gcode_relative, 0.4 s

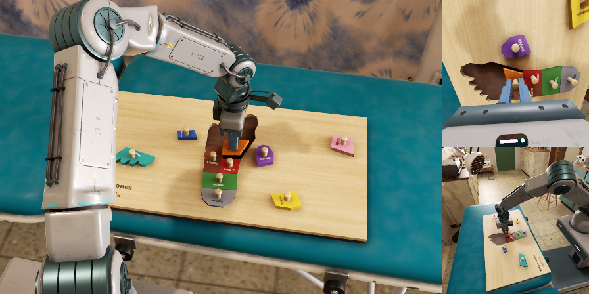R 583 -116 779, -1 0 -100, -100 -7 1, 13. Camera -279 -288 1733, 65 15 -74, 21 -98 -1

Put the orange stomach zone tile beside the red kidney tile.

G91 G1 X0.1 Y0.4 Z-3.2 A0.0 B-0.2 C-0.3 S0.4
